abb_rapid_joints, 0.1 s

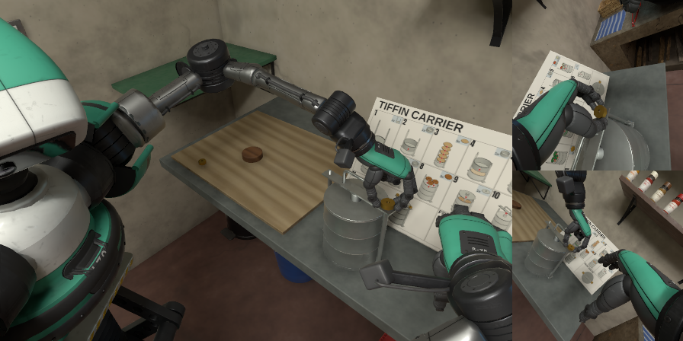R joints 84 7 -36 48 87 -75 -50, 651 38 278, 8 38 -92, 20 90 39, 96, tips 15 -12 123, 21 106 124, 4 106 125, -13 107 122, -28 104 102. L joints 122 54 -114 98 76 -56 48, 608 238 205, 3 0 -100, -100 3 -3, 23, tips 16 -28 124, 24 -68 125, 6 -66 125, -10 -40 57, -22 -40 51. Torso joints 235. Base. Camera 483 -313 706, -19 78 -60, 98 16 -10
T_ROB_R: MoveAbsJ [83.6,6.6,-36.3,48.1,87.3,-75.3,-50.1], vmax, fine, tool0;
T_ROB_R: g_MoveTo 96.0;
T_ROB_R: Set_thumb [15.0,-12.1,123.0];
T_ROB_R: Set_index [21.1,105.7,124.2];
T_ROB_R: Set_middle [4.0,106.3,125.3];
T_ROB_R: Set_ring [-12.5,106.7,121.6];
T_ROB_R: Set_little [-28.1,104.4,102.2];
T_ROB_L: MoveAbsJ [122.1,54.2,-113.9,97.6,75.6,-55.9,47.7], vmax, fine, tool0;
T_ROB_L: g_MoveTo 23.2;
T_ROB_L: Set_thumb [15.6,-28.4,124.0];
T_ROB_L: Set_index [23.6,-67.7,125.2];
T_ROB_L: Set_middle [5.6,-65.6,124.6];
T_ROB_L: Set_ring [-9.7,-40.3,56.8];
T_ROB_L: Set_little [-21.8,-40.1,51.4];
Set_torso [235.2];
Set_base [0.0,0.0,0.0];

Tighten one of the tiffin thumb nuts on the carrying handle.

T_ROB_R: MoveAbsJ [83.7,6.7,-36.2,48.2,87.3,-75.4,-50.0], vmax, fine, tool0;
T_ROB_R: Set_thumb [14.9,-12.0,123.1];
T_ROB_R: Set_index [21.1,105.6,124.3];
T_ROB_R: Set_ring [-12.6,106.7,121.6];
T_ROB_L: MoveAbsJ [121.9,46.8,-113.6,97.1,66.8,-73.0,79.9], vmax, fine, tool0;
T_ROB_L: g_MoveTo 26.4;
T_ROB_L: Set_thumb [15.6,-26.7,124.0];
T_ROB_L: Set_index [23.6,-69.2,125.3];
T_ROB_L: Set_middle [5.6,-67.6,124.6];
T_ROB_L: Set_ring [-10.3,-40.8,57.1];
T_ROB_L: Set_little [-21.5,-40.1,51.4];
